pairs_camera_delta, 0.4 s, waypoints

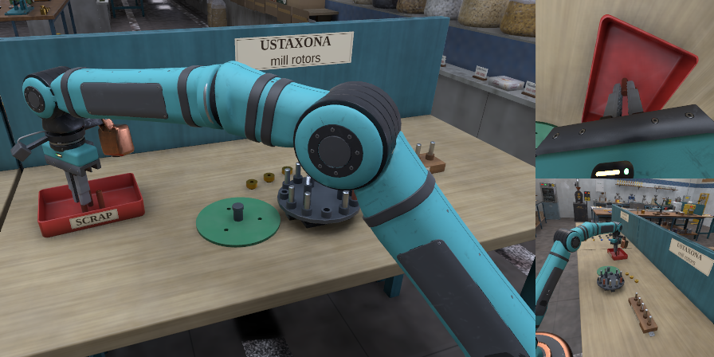R -390 39 863, 0 88 48, -86 -25 45, 11. Base. Camera 1294, 0 -88 -48

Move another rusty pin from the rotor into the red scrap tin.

position x=+0 y=+0 z=+0 grip=+11 | base forward=+0 left=+0 turn_left=+0.0
